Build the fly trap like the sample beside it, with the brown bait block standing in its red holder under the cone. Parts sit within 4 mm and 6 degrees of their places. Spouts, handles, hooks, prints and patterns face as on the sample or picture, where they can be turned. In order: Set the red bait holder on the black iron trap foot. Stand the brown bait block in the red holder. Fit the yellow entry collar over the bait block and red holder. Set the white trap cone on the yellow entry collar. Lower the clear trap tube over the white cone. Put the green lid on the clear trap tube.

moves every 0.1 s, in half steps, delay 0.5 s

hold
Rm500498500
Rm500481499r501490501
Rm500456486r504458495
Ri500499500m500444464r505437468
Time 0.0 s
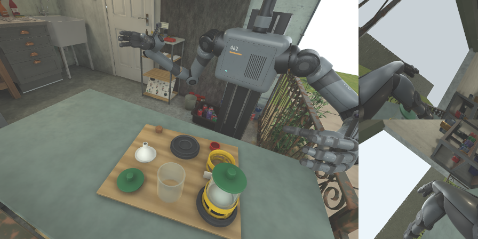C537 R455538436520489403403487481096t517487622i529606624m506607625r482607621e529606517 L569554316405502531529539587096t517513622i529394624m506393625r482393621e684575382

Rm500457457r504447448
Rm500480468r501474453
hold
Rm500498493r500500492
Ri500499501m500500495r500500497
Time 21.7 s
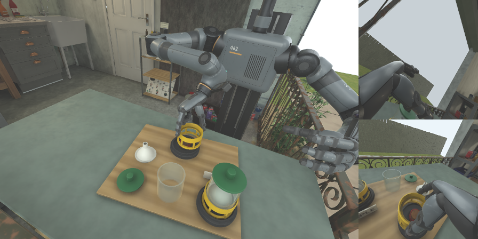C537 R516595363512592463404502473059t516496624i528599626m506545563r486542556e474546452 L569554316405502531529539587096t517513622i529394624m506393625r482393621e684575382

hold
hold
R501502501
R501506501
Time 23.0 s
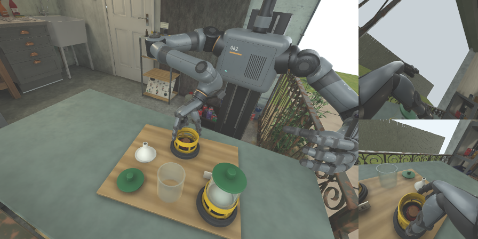C537 R515602364512592463403502475059t516496624i528599626m506545563r486542556e474548453 L569554316405502531529539587096t517513622i529394624m506393625r482393621e684575382

R500500500t500506501i499494501
R500502500t499500500i500499500
Rt500499500i500501500
Rt500498500i500501500
Rt501498500i500502500
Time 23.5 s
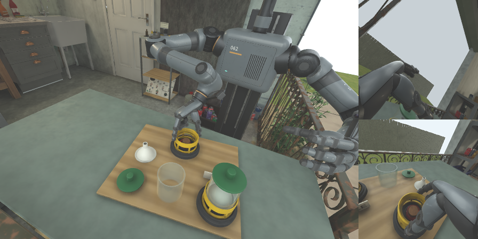C537 R515603364512592463403502475059t518496624i528599626m506545563r486542556e474548453 L569554316405502531529539587096t517513622i529394624m506393625r482393621e684575382

Rt501498500i500502500
R500498500t500495498i500504499m500499504r500499504
R500494500m500500506r500498506
R500482500m500500506r500497507
R496472499m500500506r500499506
R477466496499508499500t500499500m500500505r500500504
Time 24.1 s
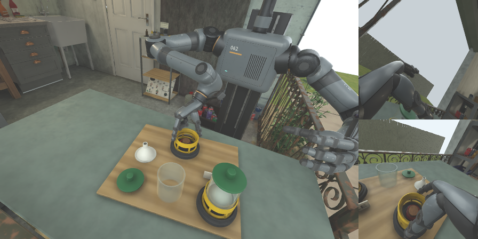C537 R515603364512592463403502475064t517492624i529602625m506545563r486542556e474549453 L569554316405502531529539587096t517513622i529394624m506393625r482393621e684575382

R453468493498516496500t500506502i500497501m500499505r500501503
R426478487497516495500t500511502i499492501r500500502
R406488482497514495500t500514502i499488501e489498533
R397496480498514496500i499489500
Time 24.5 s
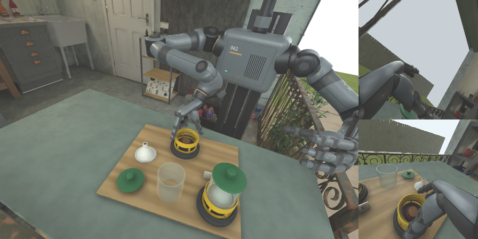C537 R514600364512592463403502475070t517488622i529605624m506544569r487540563e474548453 L569554316405502531529539587096t517513622i529394624m506393625r482393621e684575382

R398500478497514497500t500506500
R408504479496514496500i500494499
R425510481496514496500t500489498i499490500
R454514485497512497500i499489500
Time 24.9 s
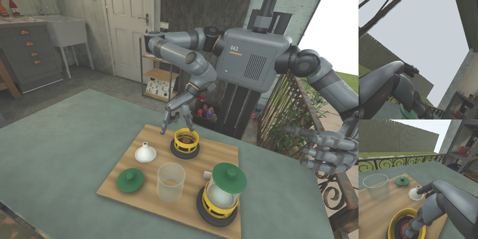C537 R505595362510592461401504483064t517492623i529601625m506544575r487540566e472545457 L569554316405502531529539587096t517513622i529394624m506393625r482393621e684575382

R482514490499508499500i499489500
R497508495t499500500i500496500
R500504497t500509501i500498499m500500499r500500499
Rt500503501i500497500m500501500r500501500
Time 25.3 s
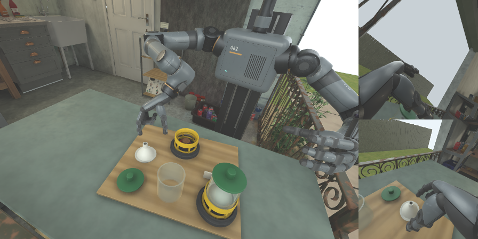C537 R481595357509590458400508495046t517503625i527588625m506543575r487540567e471545462 L569554316405502531529539587096t517513622i529394624m506393625r482393621e684575382

Rt500506500i499495500r500501500
Rt500509499r500500501
Rt500509499
Rt500508499
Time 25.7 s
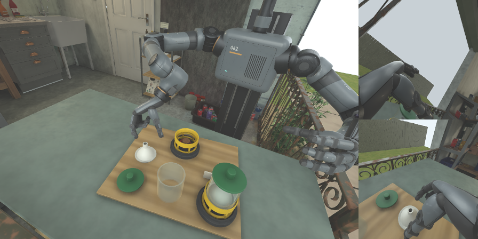C537 R477597355508590457400509500051t517493624i526577625m506543575r487540567e471546461 L569554316405502531529539587096t517513622i529394624m506393625r482393621e684575382

Rt500509500
Rt500511500
Rt500512500r500500499
R500500500t500501500i500497500
